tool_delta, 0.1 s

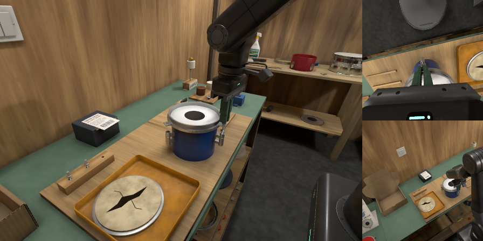R 132 265 489, 0 100 0, -63 0 -78, 4. Base. Camera 1230, 1 49 87, 100 -2 0

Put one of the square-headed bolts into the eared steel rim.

R499500501500500500515
